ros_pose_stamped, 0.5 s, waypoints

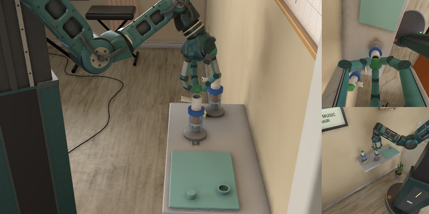R 72 477 162, 0 0 -100, -73 -68 0, 24, tips 0 -20 151, 18 10 151, -17 10 151. Base. Camera 979 -113 702, -77 40 -49, 46 89 -1
pose: {position: {x: 0.0718, y: 0.4767, z: 0.1620}, orientation: {x: -0.916, y: 0.401, z: -0.002, w: 0.000}}
gripper: {position: 0.0236}
thumb: {thumb_x: 0.0000, thumb_y: -0.0199, thumb_z: 0.1505}
index: {index_x: 0.0178, index_y: 0.0103, index_z: 0.1506}
middle: {middle_x: -0.0171, middle_y: 0.0099, middle_z: 0.1506}
base: {forward: 0.0000, left: 0.0000, turn_left: 0.000}

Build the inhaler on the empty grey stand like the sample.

pose: {position: {x: 0.0700, y: 0.4768, z: 0.1511}, orientation: {x: -0.923, y: 0.386, z: -0.003, w: 0.003}}
gripper: {position: 0.0093}
thumb: {thumb_x: 0.0000, thumb_y: 0.0069, thumb_z: 0.1342}
index: {index_x: -0.0163, index_y: -0.0092, index_z: 0.1250}
middle: {middle_x: 0.0164, middle_y: -0.0093, middle_z: 0.1252}
base: {forward: -0.0001, left: 0.0000, turn_left: 0.001}
